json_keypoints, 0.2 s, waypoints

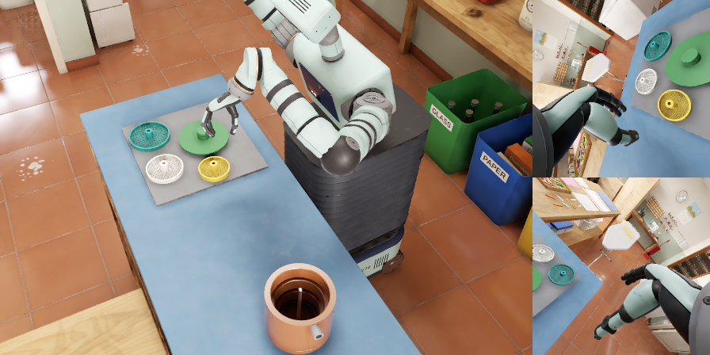R 502 -278 419, 0 0 -100, 100 0 0, 81, tips 13 -10 103, 18 89 104, 3 90 105. L 534 140 187, 9 24 -96, -89 45 3, 37, tips 13 -14 105, 18 -64 106, 4 -64 105. Base. Camera 922 1114 1126, -32 -61 -73, -88 47 -1
{"right": {"points": [502.1, -278.1, 538.8, 451.6, -278.0, 418.9, 552.2, -278.1, 418.7], "thumb": [12.6, -10.3, 103.3], "index": [17.8, 89.0, 104.3], "middle": [3.4, 89.6, 105.3]}, "left": {"points": [523.1, 110.9, 303.2, 508.8, 153.2, 188.1, 560.0, 127.4, 186.6], "thumb": [12.9, -14.0, 104.6], "index": [17.7, -63.7, 105.5], "middle": [3.6, -64.1, 105.3]}, "base": [0.0, 0.0, 0.000]}

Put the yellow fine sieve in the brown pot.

{"right": {"points": [502.2, -278.3, 538.5, 451.7, -278.3, 418.6, 552.3, -278.4, 418.5]}, "left": {"points": [524.5, 77.3, 263.4, 521.2, 126.9, 151.3, 562.7, 98.8, 148.9], "thumb": [12.9, -15.0, 104.6], "index": [17.7, -61.7, 105.5], "middle": [3.6, -62.1, 105.3]}}
